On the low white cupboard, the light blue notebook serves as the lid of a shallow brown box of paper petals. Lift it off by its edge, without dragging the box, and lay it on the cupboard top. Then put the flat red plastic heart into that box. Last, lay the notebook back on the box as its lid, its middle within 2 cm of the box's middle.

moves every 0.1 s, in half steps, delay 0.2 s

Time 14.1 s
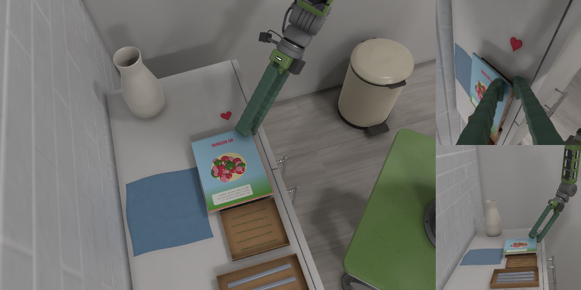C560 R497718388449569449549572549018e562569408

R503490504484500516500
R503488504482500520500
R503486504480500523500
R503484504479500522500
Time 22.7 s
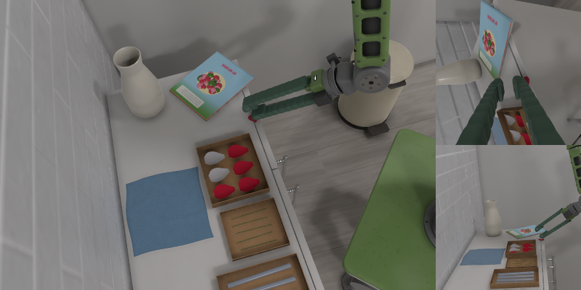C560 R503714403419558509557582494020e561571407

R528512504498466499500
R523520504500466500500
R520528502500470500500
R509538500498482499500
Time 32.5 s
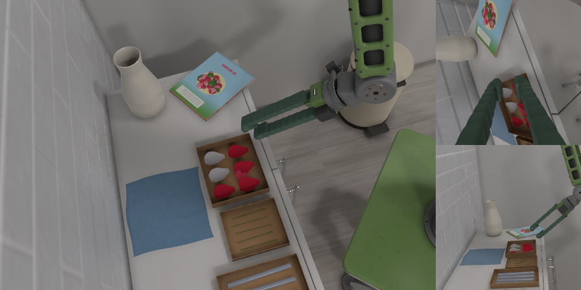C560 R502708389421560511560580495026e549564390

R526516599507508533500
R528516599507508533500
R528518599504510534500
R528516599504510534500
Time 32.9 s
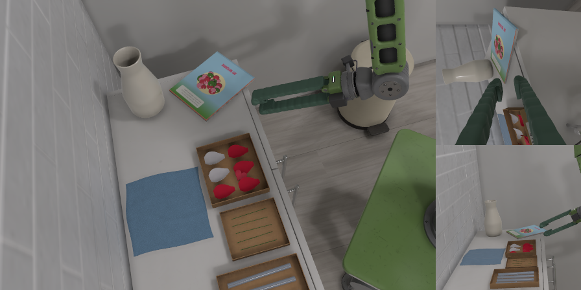C560 R508712411409538518538592495026e566587414

R525518596505508532500
R513532580505506532500
R498546558506506531500
R477544533505504523500
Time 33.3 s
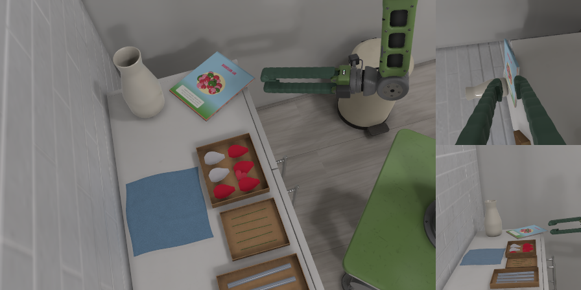C560 R513717431404513524512599497026e585611423

R461532517504504514500
R453518511
R455506507
R472500505
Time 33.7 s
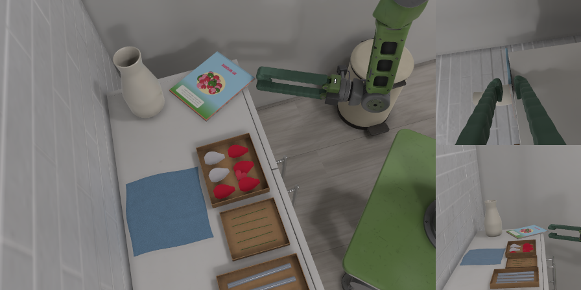C560 R506724437403499526499600500026e586628416

R490500501
R498500499500500500500
hold
hold
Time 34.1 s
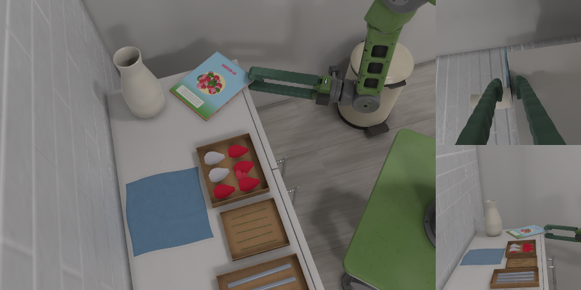C560 R503724437403500526500600500026e583628415

R499500502500500500474
hold
hold
hold
hold
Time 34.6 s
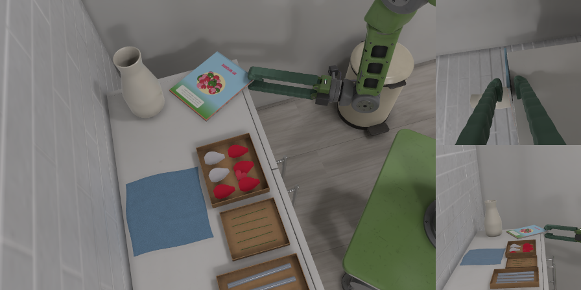C560 R502724437403500526500600500026e583628415

hold
hold
hold
hold
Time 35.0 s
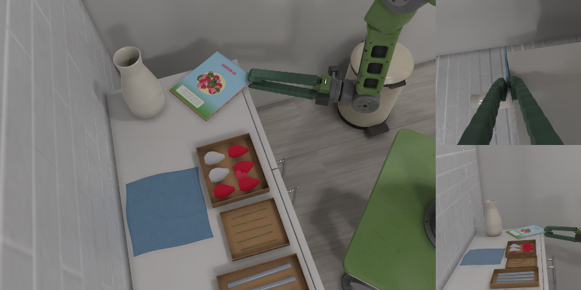C560 R502724437403500526500600500006e583628415

hold
R500498500
R500484500
R500468500
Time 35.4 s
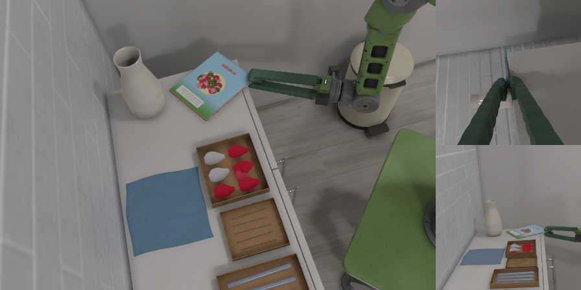C560 R502724437403500526500600500005e583628415

R500444500500500500500
R500426500
R500426500
R500440500
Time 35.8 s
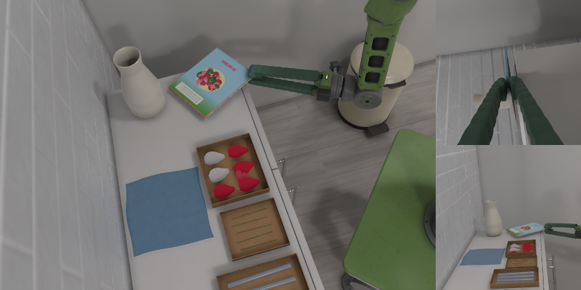C560 R503715437404501527501600500005e580615419

R499464502
hold
hold
hold
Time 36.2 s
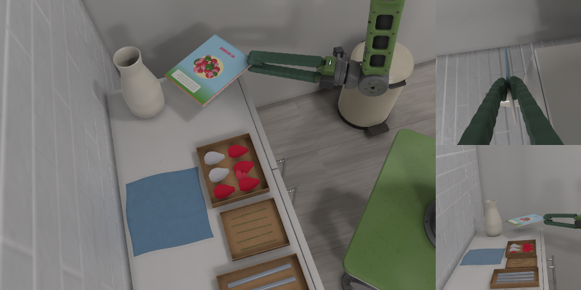C560 R502705437403501526501600500005e579608421

R500500488499492502500
R498500474499484502500
R496498461499476502500
R495498451500468500500
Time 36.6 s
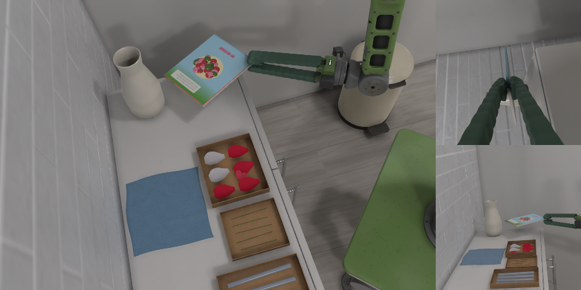C560 R502705436402500522500600500005e581608422

R496500450500466500500
R497500448499466502500
R497500448499466502500
R497500448502466501500
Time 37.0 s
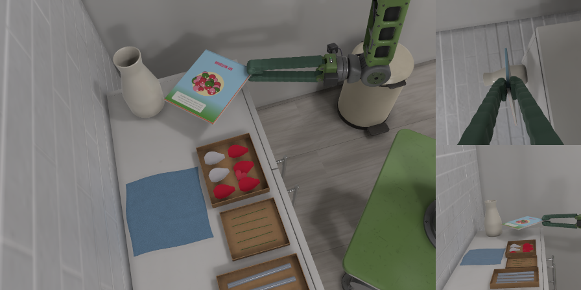C560 R501705424400500495500600500005e586608425

R497498448500466500500
R497498448500468500500
R497498448500468500500
R497498448499466502500
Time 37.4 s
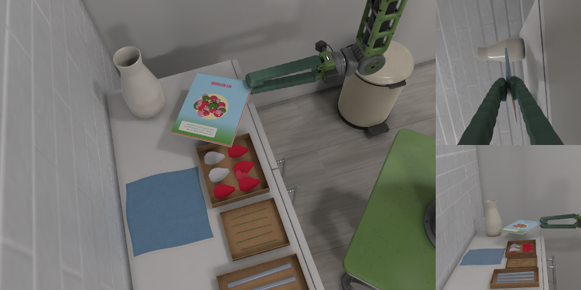C560 R501705414404500472500600500005e586609425

R497500448499466502500
R497500448500468500500
R497498448500468500500
R497498451499470502500
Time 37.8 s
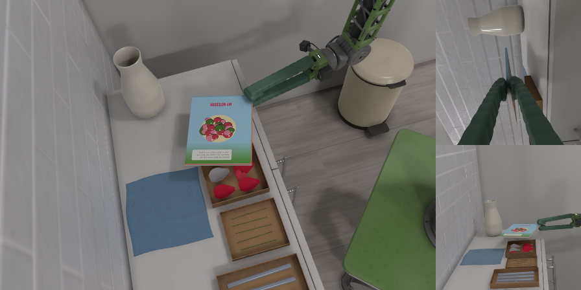C560 R500705402415500448500600500005e584612422

R499500461497476501500
R499500472497482501500
R500500484
R498498495500498500500
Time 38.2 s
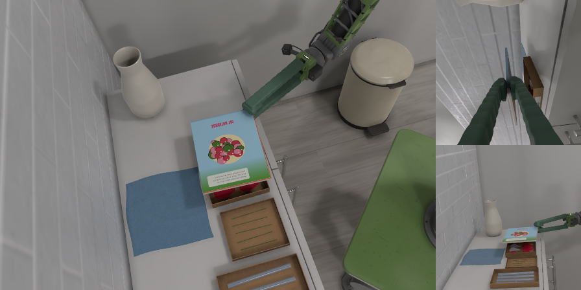C560 R499704392428500431500600500005e580616418

hold
hold
R500514500501500498500
R500528500505500496500
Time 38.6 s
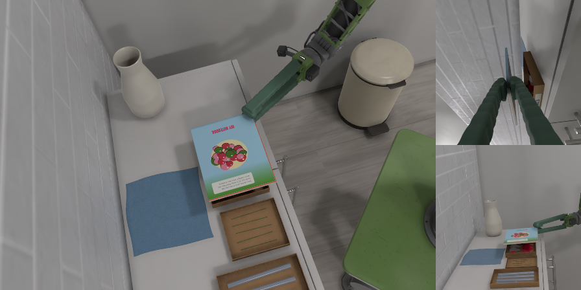C560 R499704391430500429500600500005e580616418

R498532499507500492500
R498530499507500492520
R498518499505500496500
hold
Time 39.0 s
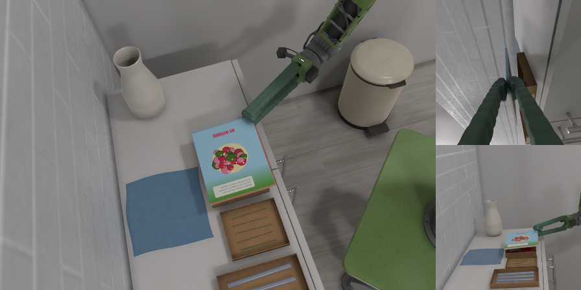C560 R499710391430506429504600504005e580617418

hold
hold
hold
hold
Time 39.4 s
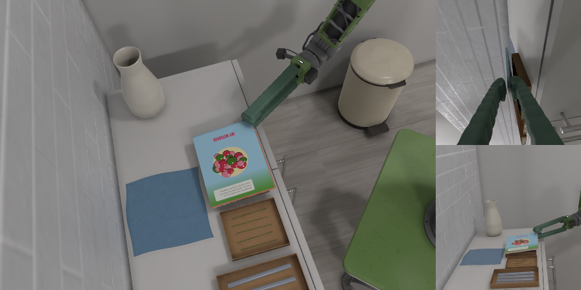C560 R499711391430508429505600506018e580617418

hold
hold
R500500500505500496500
R498502499509500491500
R498500499515500485500
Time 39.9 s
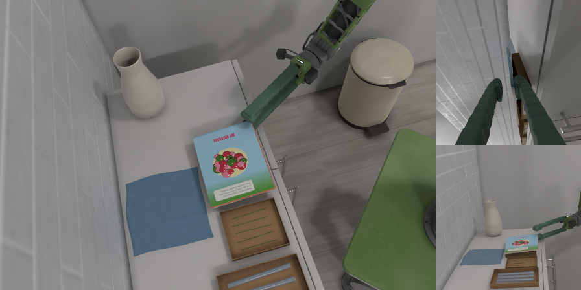C560 R499712391430508429506600506026e579615418

R499504497520498481500
R499506497521498478500
R499510497522498476500
R498510499525498475500
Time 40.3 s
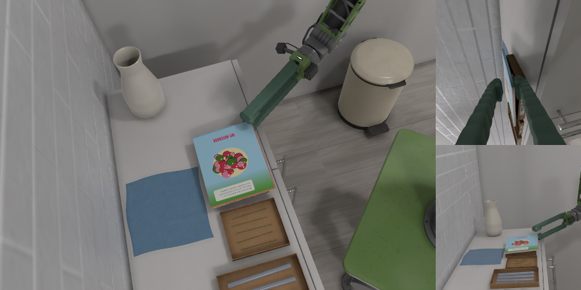C560 R498713390432528432520596520026e575599420

R497510496525498475500
R499512497525500475500
R498514499525500475500
R498514499524498477500
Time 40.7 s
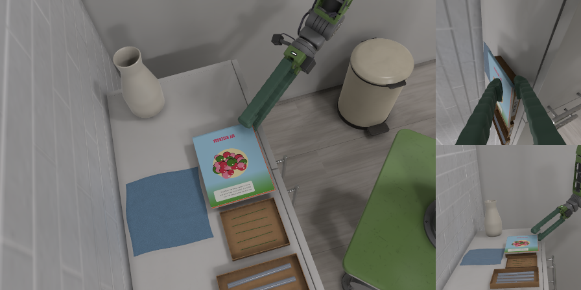C560 R498715390439549438534587535026e569581416

R499514497520498479500
R501512498516498484500
R500508500511500488500
R499504502507500492500
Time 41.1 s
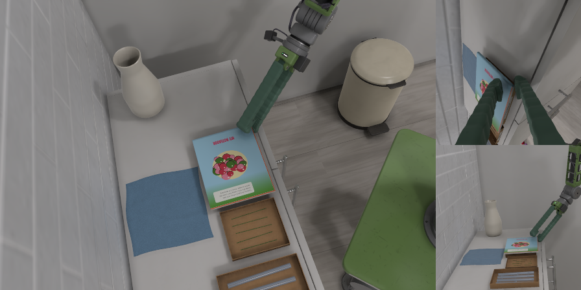C560 R498718390448568448547574548026e563570410

hold
R500500500
hold
R502498501
